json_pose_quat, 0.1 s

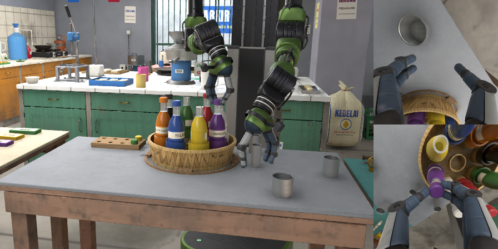R 434 82 991, 0 -4 -100, -27 -96 3, 19, tips 0 -19 144, 12 18 146, -12 18 146. L 597 290 858, 0 0 -100, 89 -45 0, 76, tips 0 47 146, 12 -46 147, -12 -46 147. Base. Camera 1627 663 1210, -84 -50 -23, -51 86 1
{"right": {"position": [0.434, 0.082, 0.991], "rotation": [0.018, 0.990, -0.136, 0.002], "gripper": 0.019, "thumb": [0.000, -0.019, 0.144], "index": [0.012, 0.018, 0.146], "middle": [-0.012, 0.018, 0.146]}, "left": {"position": [0.597, 0.290, 0.858], "rotation": [0.000, -0.851, -0.525, 0.000], "gripper": 0.076, "thumb": [0.000, 0.047, 0.146], "index": [0.012, -0.046, 0.147], "middle": [-0.012, -0.046, 0.147]}, "base": [0.000, 0.000, 0.000]}

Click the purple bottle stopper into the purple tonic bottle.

{"right": {"position": [0.433, 0.081, 0.977], "rotation": [0.018, 0.990, -0.137, 0.001], "gripper": 0.005, "thumb": [0.000, 0.009, 0.131], "index": [0.012, -0.008, 0.134], "middle": [-0.012, -0.006, 0.135]}, "left": {"index": [0.012, -0.046, 0.146], "middle": [-0.012, -0.047, 0.147]}}
